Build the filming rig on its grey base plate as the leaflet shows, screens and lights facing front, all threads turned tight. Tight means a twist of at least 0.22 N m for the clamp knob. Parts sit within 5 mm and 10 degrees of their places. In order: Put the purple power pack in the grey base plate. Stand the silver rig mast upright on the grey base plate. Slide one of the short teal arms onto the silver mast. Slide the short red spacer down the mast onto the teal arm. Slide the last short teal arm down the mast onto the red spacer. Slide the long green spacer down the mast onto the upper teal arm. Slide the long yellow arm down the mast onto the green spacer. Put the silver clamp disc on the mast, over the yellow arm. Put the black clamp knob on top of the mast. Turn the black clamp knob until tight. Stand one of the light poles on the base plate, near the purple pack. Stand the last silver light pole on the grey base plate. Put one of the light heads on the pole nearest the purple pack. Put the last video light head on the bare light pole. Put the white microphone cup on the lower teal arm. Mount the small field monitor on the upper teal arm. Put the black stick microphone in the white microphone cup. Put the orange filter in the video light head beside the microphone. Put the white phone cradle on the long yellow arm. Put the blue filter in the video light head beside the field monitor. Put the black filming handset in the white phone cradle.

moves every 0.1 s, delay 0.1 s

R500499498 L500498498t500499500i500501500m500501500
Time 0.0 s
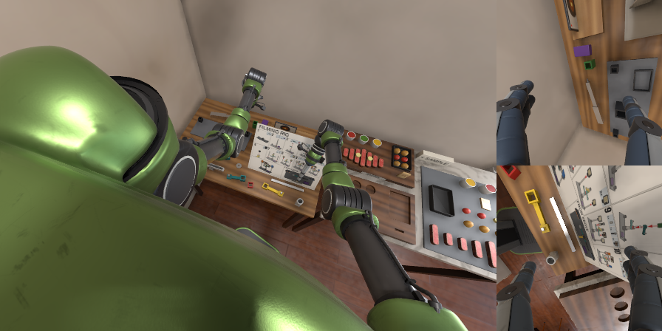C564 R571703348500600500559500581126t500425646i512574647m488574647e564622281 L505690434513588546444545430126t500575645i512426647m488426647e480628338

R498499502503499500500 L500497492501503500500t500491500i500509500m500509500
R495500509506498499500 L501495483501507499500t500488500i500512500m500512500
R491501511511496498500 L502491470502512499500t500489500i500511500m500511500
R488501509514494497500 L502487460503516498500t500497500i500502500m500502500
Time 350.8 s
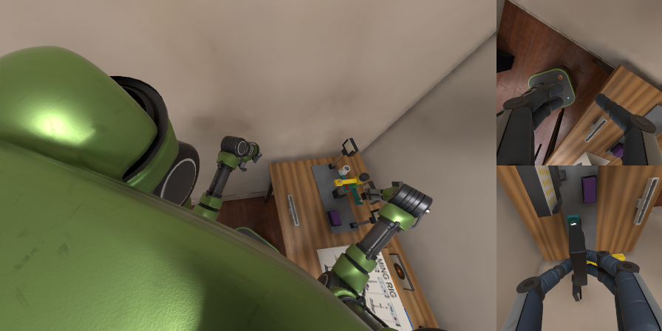C564 R627676307495593536401499490012t500486644i512514646m488515646e558651223 L500696350500600500584501554046t500532645i512469646m488469647e453650261

R504505500502500499500
R501502500
hold
hold
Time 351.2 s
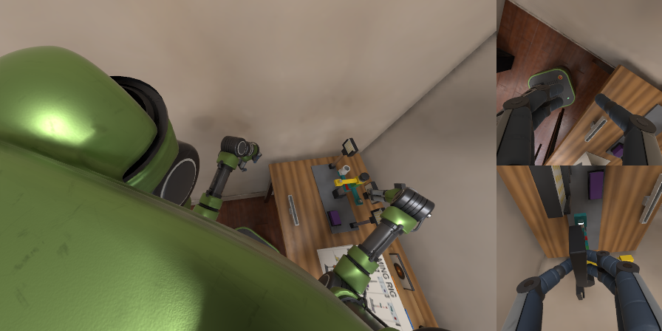C564 R631679308495591540401500488012t500486644i512514646m488515646e558651223 L500696350500600500584500554046t500532645i512469646m488469647e453650261

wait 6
R499499500
hold
hold
hold
R496505495500499502500
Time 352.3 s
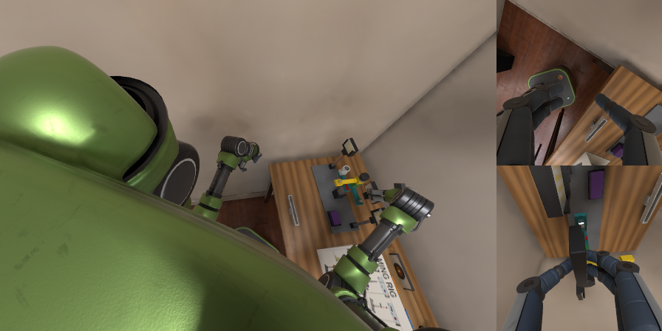C564 R631679308495591540401500489012t500486644i512514646m488515646e558651223 L500696350500600500584501554046t500532645i512469646m488469647e453650261

R494510491500499503500
R493512489500499504500
R495509491
R497507495
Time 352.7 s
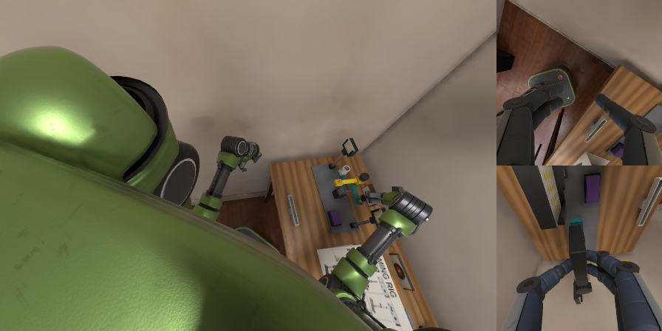C564 R629682306492591540401496488012t500486644i512514646m488515646e557651221 L500696350500600500584501554046t500532645i512469646m488469647e453650261

R498508497
R499509499500499500500
R499510499
R499511499
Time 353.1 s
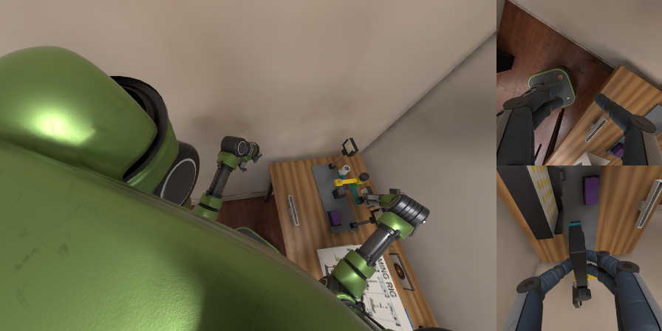C564 R629686305491591540401496487012t500486644i512514646m488515646e556652220 L500696350500600500584501554046t500532645i512469646m488469647e453650261

R499511499
R499510499i500479490m500479490
R499508499
hold
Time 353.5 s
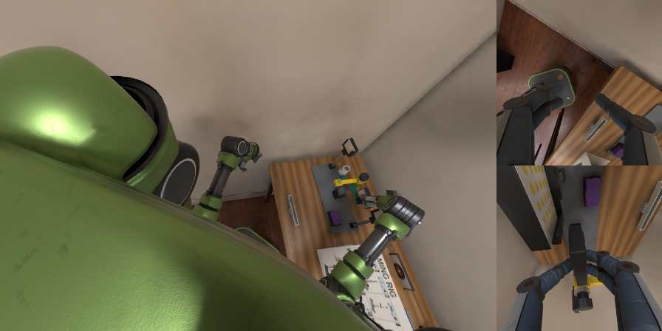C564 R629689305491591540401496487012t500486644i512514646m488515646e556652220 L500696350500600500584501554046t500532645i512469646m488469647e453650261

R499502499
hold
hold
hold
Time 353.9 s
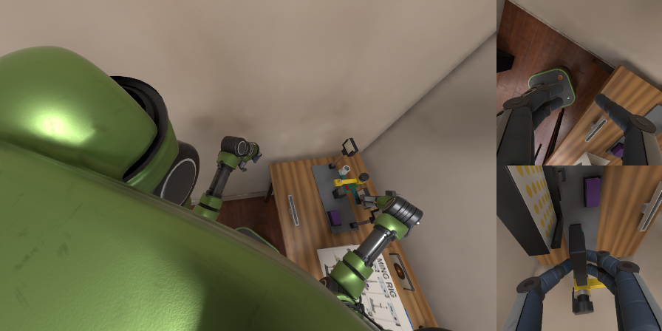C564 R629691305491591540401496487012t500486644i512514646m488515646e556652220 L500696350500600500584501554046t500532645i512469646m488469647e453650261

Rt500511496i500489496m500489496
R500498500t500501500i500499500m500499500
Rt500499500i500501500m500501500
Rt500498500i500503500m500503500
R499499499t500497499i500504499m500504499
R499498498t500492500i500509500m500508500
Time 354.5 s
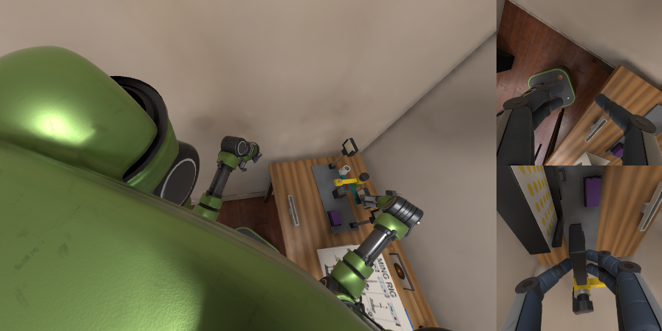C564 R629690305491591540401496487017t500483645i512517647m488517646e556652220 L500696350500600500584501554046t500532645i512469646m488469647e453650261

R499493496t500483500i500516500m500516500
R500486493t500483501i500516501m500515501
R501477488i500511500m500511500
R503471482500501500500
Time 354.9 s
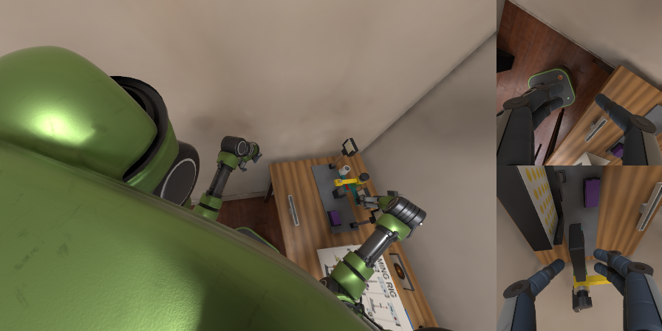C564 R629687304491591540401496487047t500467645i512531647m488531647e556652220 L500696350500600500584501554046t500532645i512469646m488469647e453650261

R506468474499502500500
R510469466497503500500
R514476457496505501500m500501500
R518485450495506501500
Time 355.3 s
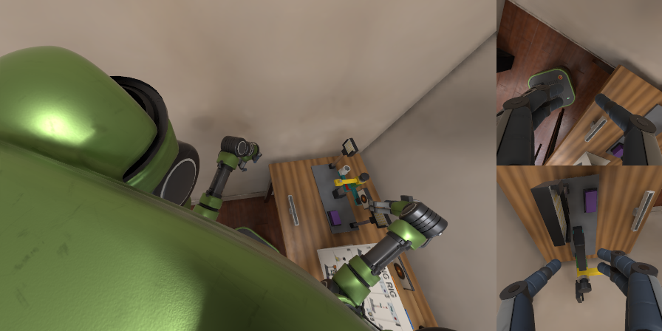C564 R631677295492592539401496489053t500464646i512535647m488534646e555652218 L500696350500600500584501554046t500532645i512469646m488469647e453650261

R522497444494507500500
R524506441494507500500
R525515440494507500500
R526519441494507500500
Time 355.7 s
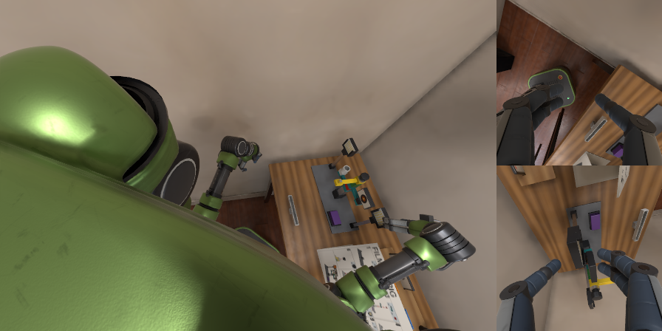C564 R639676275494594534400495498054t500464646i512535647m488535646e554652217 L500696350500600500584501554046t500532645i512469646m488469647e453650261

R527522441494507500500
R527523441493507500500
R527523441493507500500
R526523441493507500500
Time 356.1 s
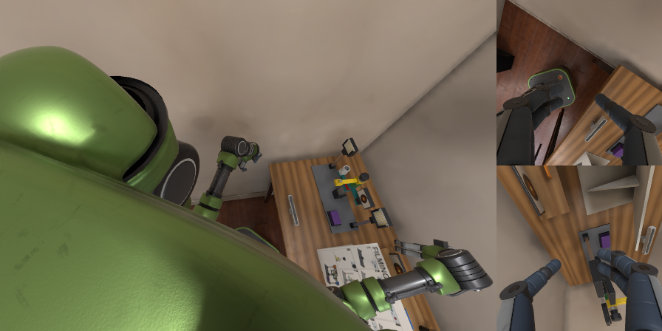C564 R647683258496596529400494505054t500464646i512535647m488535646e554652215 L500696350500600500584500554046t500532645i512469646m488469647e453650262

R526523440494507500500
R526523440494507499500
R527523440494507499500
R527522441493507499500
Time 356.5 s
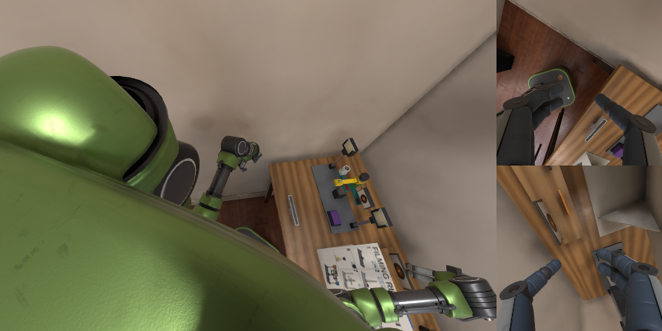C564 R658692234498598521401494515054t500464646i512535647m488535646e557652215 L500696350500600500584501554046t500532645i512469646m488469647e453650262

R527522442493508500500
R526522442493508500500
R526523441494507500500
R526523441494507499500
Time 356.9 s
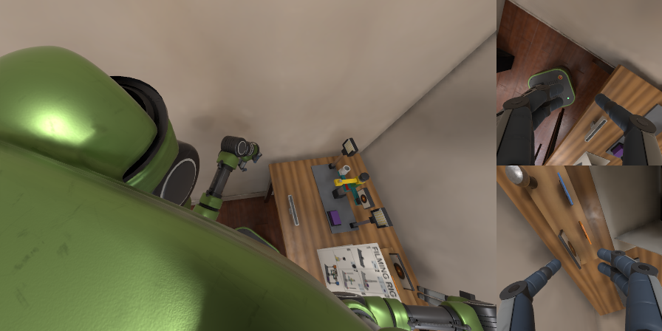C564 R666700217499599515403495523054t500464646i512535647m488535646e564651214 L500696350500600500584501554046t500532645i512469646m488469647e453650262

R525524441494507500500
R525525442493508500500
R524524445493507500500
R522523449493507499500
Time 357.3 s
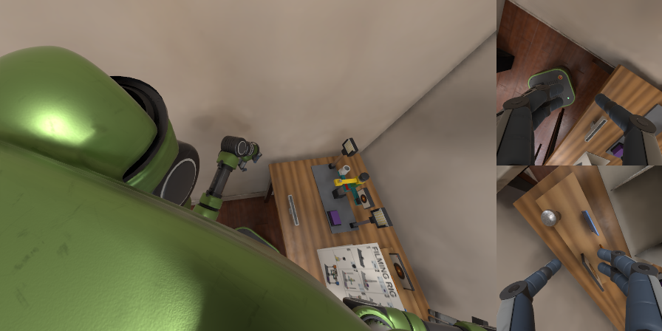C564 R675708196499600508405497531054t500464646i512535647m488535646e574649210 L500696351500600500584501554046t500532645i512469646m488469647e453650262

R518519458495506499500
R513515468496505499500
R507509479
R503504488
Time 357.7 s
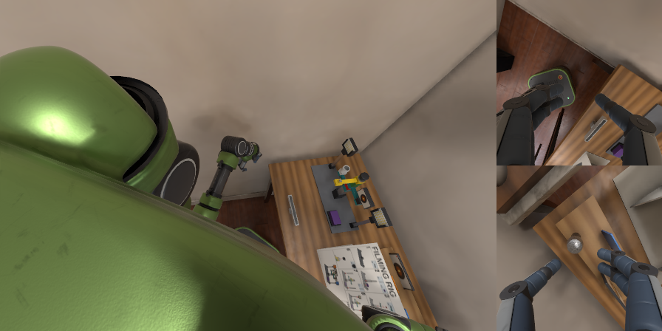C564 R682716181500600502408499539054t500464646i512535647m488535646e583645206 L500696351500600500584501554046t500532645i512469646m488469647e453650262

R501501495
R500499498499500500500
hold
hold
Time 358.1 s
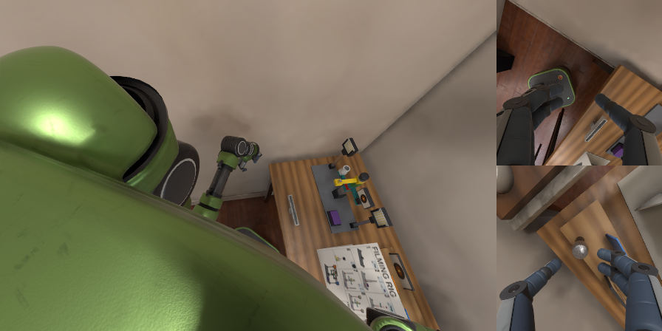C564 R684717178500600501408500540054t500464646i512535647m488535646e585644205 L500696351500600500584501554046t500532645i512469646m488469647e453650262

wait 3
R498499500
hold
R498498500
R498498500
hold
hold
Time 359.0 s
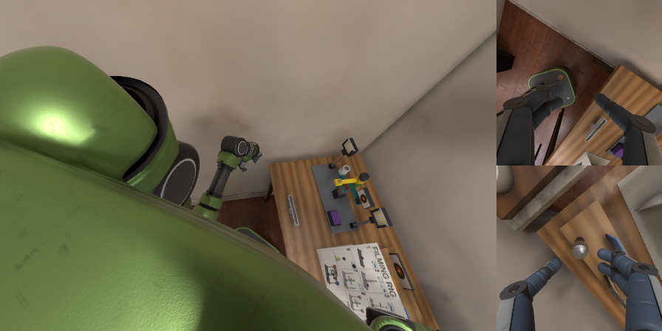C564 R684717178500600500408500540054t500464646i512535647m488535646e585644205 L500696351499600500584501554046t500532645i512469646m488469647e453650262

R498512500
R498526500499501499500
R498536500
R498538500
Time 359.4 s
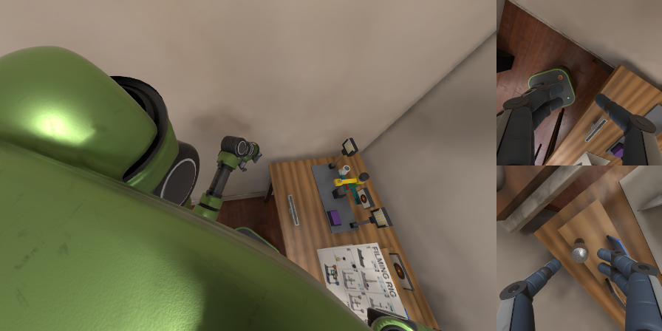C564 R683723178500600500408500540054t500464646i512535647m488535646e586644205 L500696351500600500584501554046t500532645i512469646m488469647e453650262

R498534500500500499500
R498529500
R498522500
R498515500
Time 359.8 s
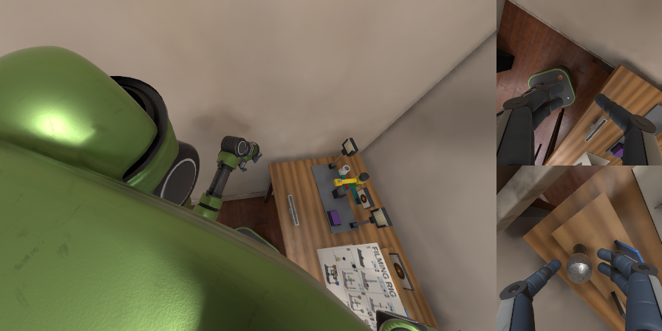C564 R683735178501600500408501540054t500464646i512535647m488535646e590642204 L500696351499600500584501554046t500532645i512469646m488469647e453650262

R499508500
hold
R499500499
hold
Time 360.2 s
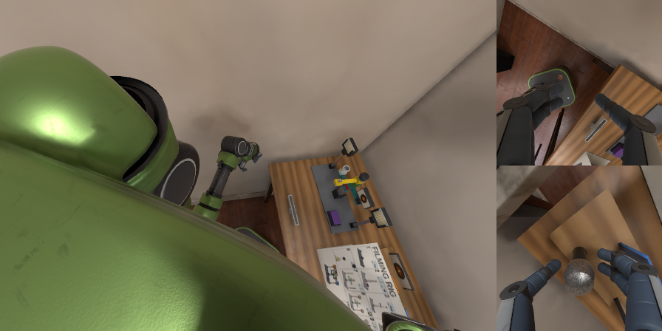C564 R683738178501600500408501540054t500464646i512535647m488535646e593641203 L500696351499600500584501554046t500532645i512469646m488469647e453650262

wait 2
R499499500t500505500i500495500m500495500
R499500500
Rt500505500i500495500
Rt500505500i500495500m500495500
Rt500505500i500495500m500495500
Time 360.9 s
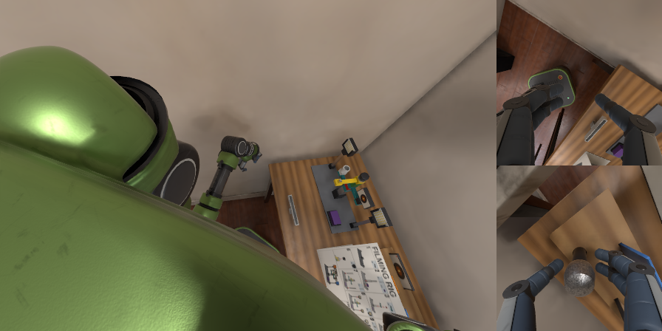C564 R683738178501600500408501540045t500468646i512531647m488531646e593640203 L500696351499600500584501554046t500532645i512469646m488469647e453650262

Rt500505500i500495500m500495500
Rt500505500i500495500m500495500
Rt500505500i500495500m500495500
Rt500505500i500495500m500495500
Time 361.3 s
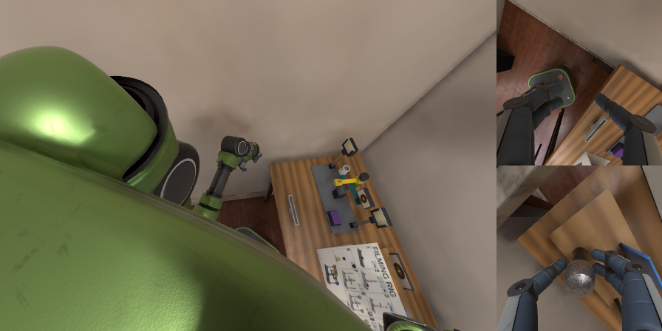C564 R683738178501600500408501540036t500473646i512526647m488526646e593640203 L500696351499600500584501554046t500532645i512469646m488469647e453650262

Rt500505500i500495500m500495500
Rt500505500i500495500m500495500
Rt500505500i500495500m500495500
Rt500505500i500495500m500495500
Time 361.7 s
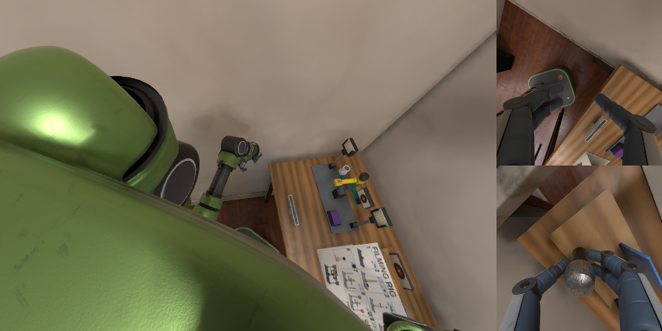C564 R683738178501600500408501540023t500480646i512520647m488520646e593640203 L500696351499600500584501554046t500532645i512469646m488469647e453650262

Rt500505500i500495500m500495500
Rt500500499i500495500m500501500
Rt500506497i500496498m500496498
Rt500516493i500489495m500488495
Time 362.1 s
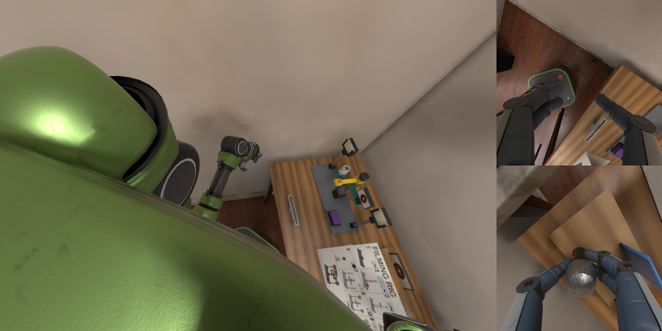C564 R683738178501600500408501540017t500482646i512516647m488517647e593640203 L500696351499600500584501554046t500532645i512469646m488469647e453650262

Rt500524489i500484492m500482493
R499499500499500499500t500518492i500486494m500486495
hold
Rt500516493m500485495
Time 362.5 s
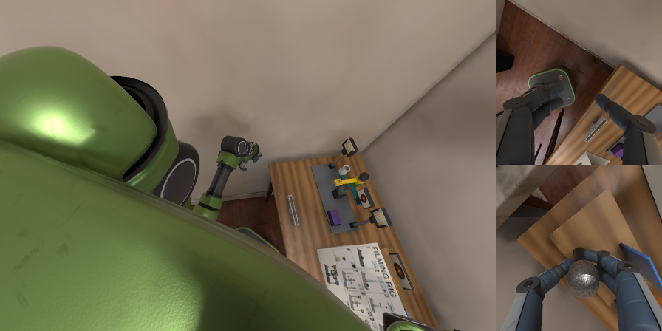C564 R683738178501600499408501540014t500485644i512515646m488517646e593640203 L500696351499600500584501554046t500532645i512469646m488469647e453650262

hold
hold
R499497499
R499491499
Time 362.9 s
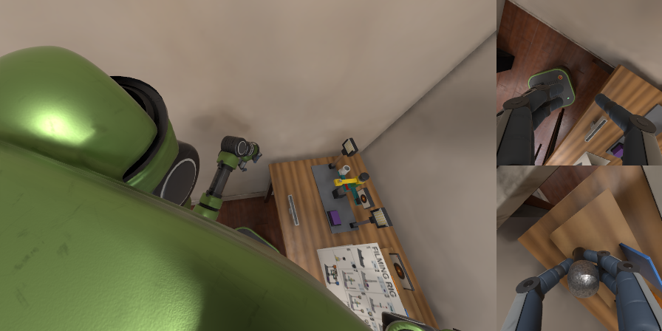C564 R683738178502600499408502540014t500485644i512515646m488517646e593641203 L500696351500600500584501554046t500532645i512469646m488469647e453650262

R498483500
R498474502
R497468506501500500500
R496466515501499501500t500518492i500484493m500483493
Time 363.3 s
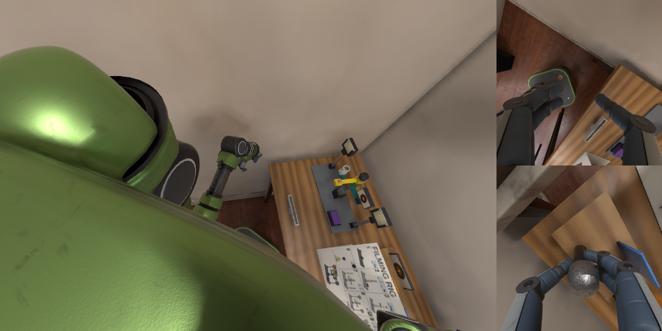C564 R683734178501600499408502540014t500485644i512515646m488517646e589642204 L500696351499600500584501554046t500532645i512469646m488469647e453650262

R493468525502499502500t500521490i500482492m500481492
R491472539502498503500t500523489i500480491m500479491
R488476551502497503500
R486478560502497504500
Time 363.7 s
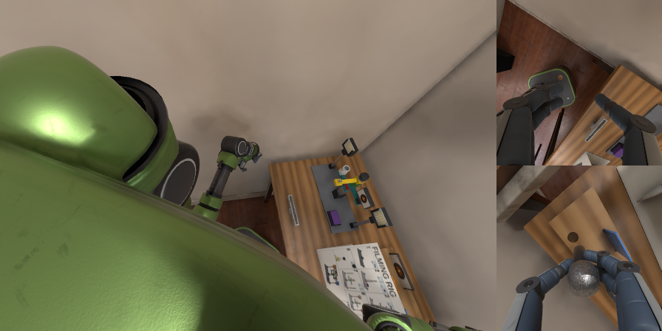C564 R682723186500600501408500539013t500485644i512515646m488516646e583645208 L500696351499600500584501554046t500532645i512469646m488469647e453650262

R486479563503497504500
R485480565503498504500
R485481565502498504500
R485481565502498503500
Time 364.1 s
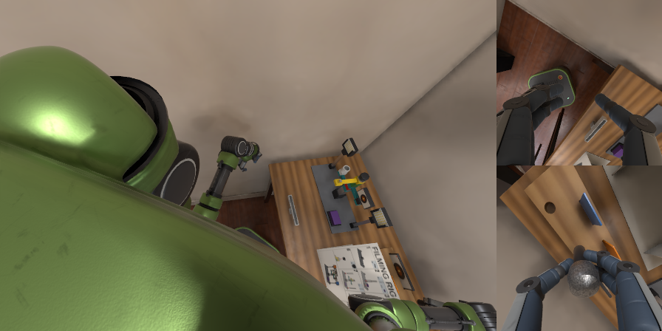C564 R677716207495600503407495536013t500485644i512515646m488516646e578648213 L500696350499600500584501554046t500532645i512469646m488469647e453650262

R486481565502498503500
R485481565501498503500
R485481565501499503500
R485482566501499503500
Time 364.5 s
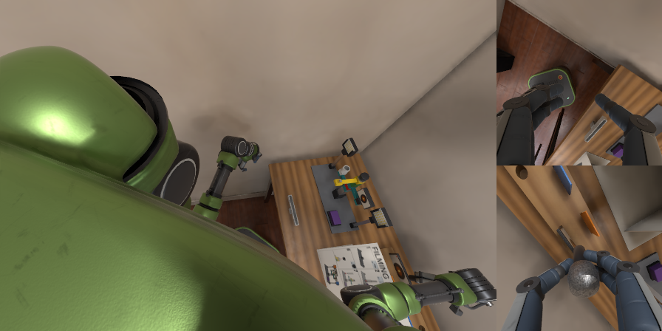C564 R673710230492600504406491534013t500485644i512515646m488516646e576648219 L500696350499600500584501554046t500532645i512469646m488469647e453650262

R486482566501499503500
R486482566
R487482566500500502500
R486483566499500502500
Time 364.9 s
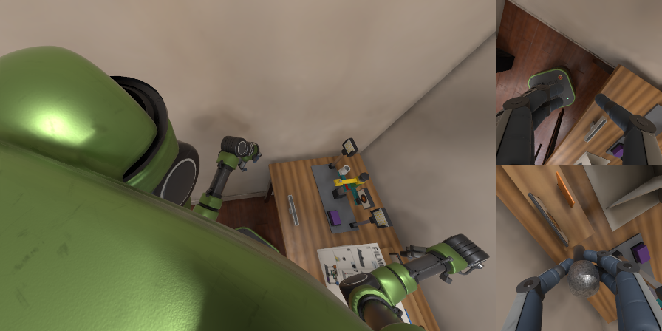C564 R669705250489599504406488533013t500485644i512515646m488516646e577647225 L500696350499600500584501554046t500532645i512469646m488469647e453650261

R486483566
R486483566
R486482565499500500500
R486482566
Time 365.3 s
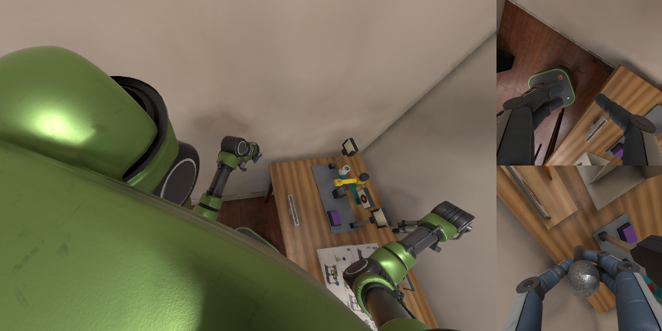C564 R664699275487599503406487533013t500485644i512515646m488516646e581644234 L500696350499600500584501554046t500532645i512469646m488469647e453650261

R485482566499500500500
R485483566499501500500
R486482565499501499500
R486482566499501498500
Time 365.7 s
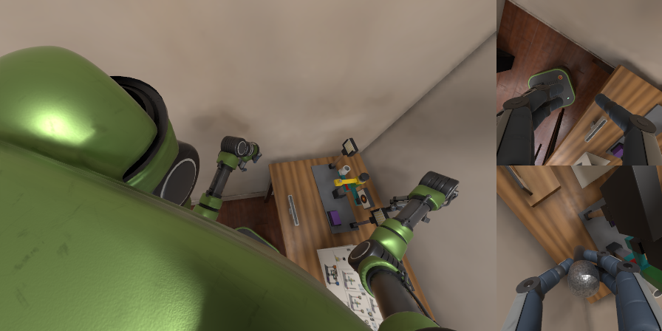C564 R659693298487599502407487533013t500485644i512515646m488516646e585639246 L500696350499600500584501554046t500532645i512469646m488469647e453650261

R485482565
R481483563499501497500
R477483559499501497500
R468484552500502495500
